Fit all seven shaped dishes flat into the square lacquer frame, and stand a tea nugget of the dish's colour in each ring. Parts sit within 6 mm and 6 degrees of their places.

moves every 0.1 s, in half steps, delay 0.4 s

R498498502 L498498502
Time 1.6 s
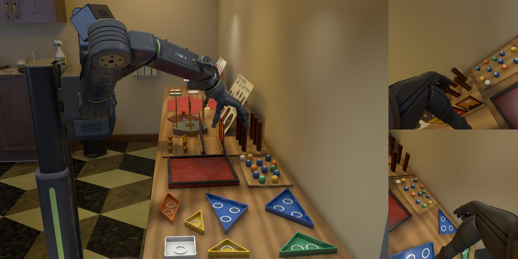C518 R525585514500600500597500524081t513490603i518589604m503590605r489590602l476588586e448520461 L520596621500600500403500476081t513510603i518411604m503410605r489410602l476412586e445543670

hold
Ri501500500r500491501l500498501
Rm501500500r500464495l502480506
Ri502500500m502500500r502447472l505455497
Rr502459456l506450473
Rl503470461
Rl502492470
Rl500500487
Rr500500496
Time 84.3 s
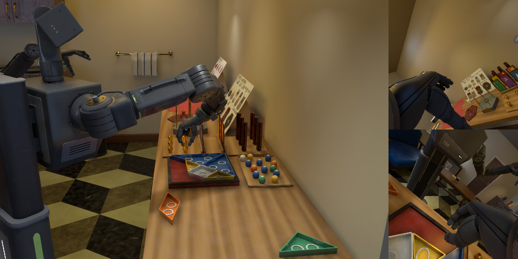C518 R489623574488599495401488495014t512526604i520552605m506552605r492534555l482533550e501553514 L369557644557576531433564463081t513510603i518411604m503410605r489410602l476412586e292589583

hold
hold
R500500498
hold
R500504500502504502500e504512499
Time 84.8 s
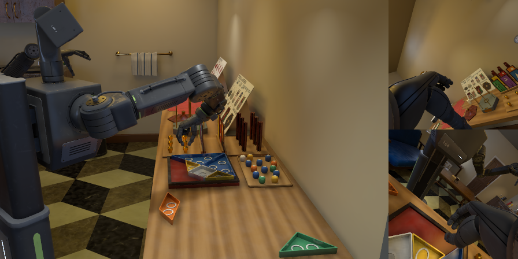C518 R489623574488599496401488495014t512526604i520552605m506552605r492534555l482533550e501553514 L369557644557576531433564463081t513510603i518411604m503410605r489410602l476412586e292589583

R500510502503508505500e512526490
R503516507505514507500e519546483
R509520509507522509500e523558469
R521522509511532510500e528566460
R536522506511540510500e531576442
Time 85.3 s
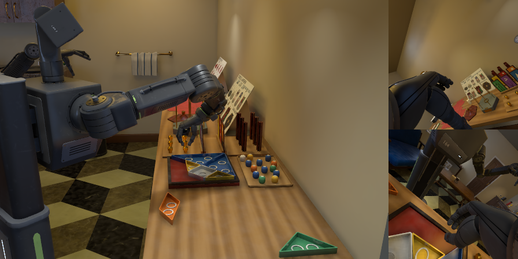C518 R489623574488599496401488495014t512526604i520552605m506552605r492534555l482533550e501554514 L369557644557576531433564463081t513510603i518411604m503410605r489410602l476412586e292589583

R557522499513550510500e529584430
R583522489511562510500e527590417
R613522473509572507500e521590404
R643522451507582505500e515584391
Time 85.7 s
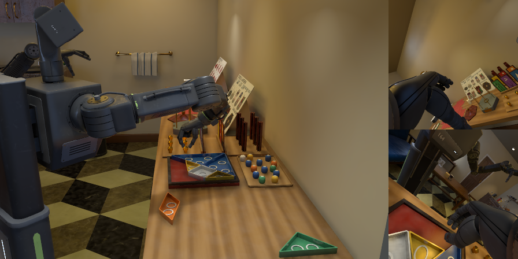C518 R490626576483599501402483506014t512526604i520552605m506552605r492534555l482533550e505562510 L369557644557576531433564463081t513510603i518411604m503410605r489410602l476412586e292589583

R672522423504590501500e505578377
R693516390501598496500e498562368
R709512352497604493500e491548363
R714508305489610494500e482526354
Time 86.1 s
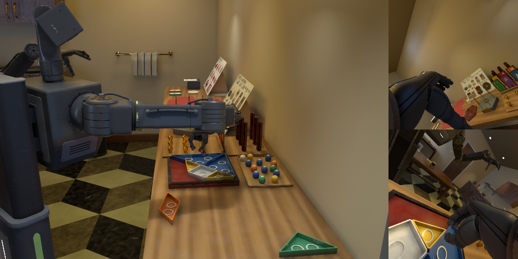C518 R502630576480597513410476537014t512526604i520552605m506552605r492534555l482533550e510576496 L369557644557576531433564463081t513510603i518411604m503410605r489410602l476412586e292589583

R705512250480616501500e472506344
R674510213472618510500e462480340
R635500205467614515500e456456352
R597480226469602515500e460440376
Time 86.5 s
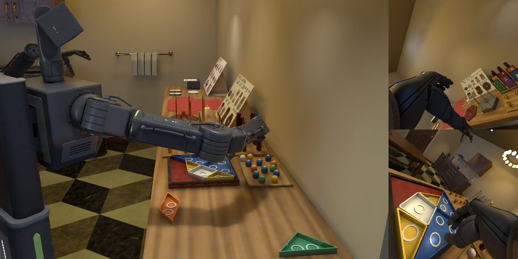C518 R534633560490597522443476579014t512526604i520552605m506552605r492534555l482533550e510588475 L369557644557576531433564463081t513510603i518411604m503410605r489410602l476412586e292589583

R569460266472588510500e463430401
R551446312477574507500e467424426
R538440356480558501500e475430450
R526446397484544500500
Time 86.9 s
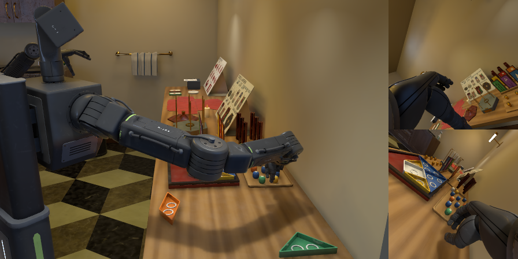C518 R565636516498599512507488599014t512526604i520552605m506552605r492534555l482533550e505587448 L370557644557576531433564463081t513510603i518411604m503410605r489410602l476412586e292589583

R517458432490530498500
R508476463494516499500
hold
hold
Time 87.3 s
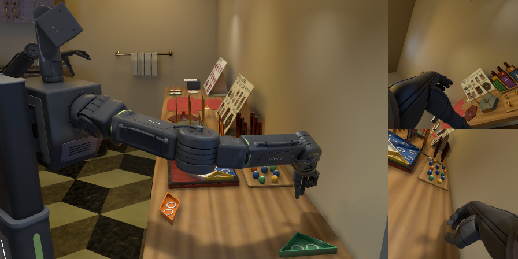C518 R576628480496600499551503586014t512526604i520552605m506552605r492534555l482533550e500575434 L369557644557576531433564463081t513510603i518411604m503410605r489410602l476412586e292588583

R498498498
hold
hold
hold
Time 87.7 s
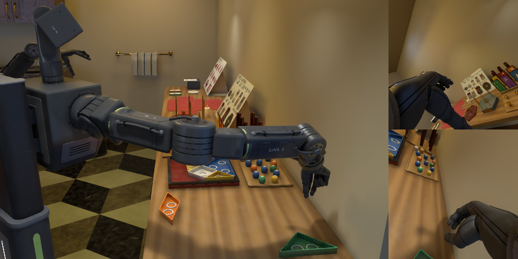C518 R578623471496600495562507578014t512526604i520552605m506552605r492534555l482533550e498570431 L369557644556576531433564463081t513510603i518411604m503410605r489410602l476412586e292589583

hold
R498498502
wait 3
R496508499m500501500
R496520497
R496538497
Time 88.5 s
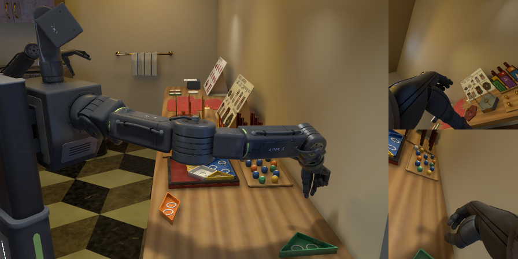C518 R578623471496600495562507578014t512526604i520552605m506552605r492534555l482533550e498570431 L370557644556577531433564463081t513510603i518411604m503410605r489410602l476412586e292589583

R498552498
R498560500
R498562500500502500500
R498552500
R498540500
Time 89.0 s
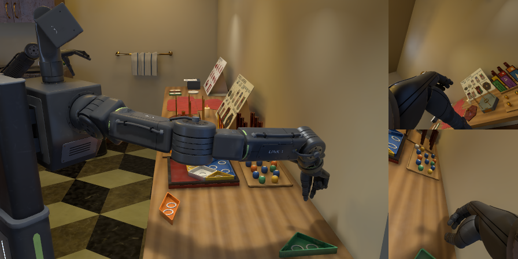C518 R578626471496600494562507578014t512526604i520552605m506553605r492534555l482533550e498570431 L369557644556577531433564463081t513510603i518411604m503410605r489410602l476412586e292589583

R498524498
R498514500
hold
hold
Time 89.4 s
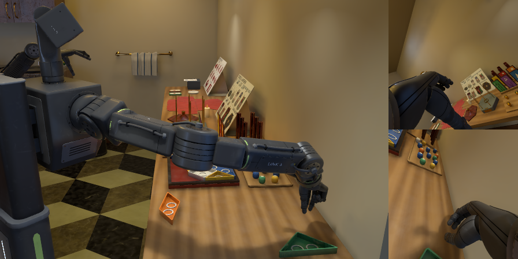C518 R578636471495600495562507578014t512526604i520552605m506553605r492534555l482533550e499574433 L370557644556577531433564463081t513510603i518411604m503410605r489410602l476412586e292589583

hold
hold
B497497500
B489489500
